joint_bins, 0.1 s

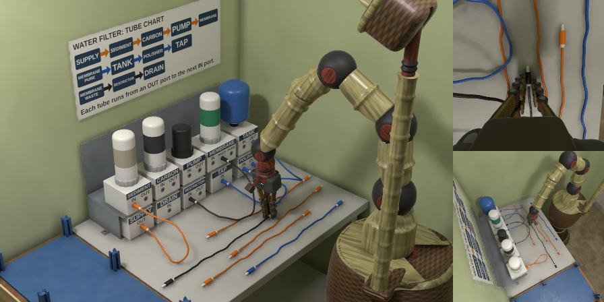R joints 0 6 42 103 -18 32 115, 480 -43 23, -3 -17 -99, -99 15 0, 12. Torso joints 224. Camera -545 1661 1418, 50 -70 -50, -81 -58 0

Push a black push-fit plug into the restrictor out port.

128 128 128 128 128 128 128 0 128
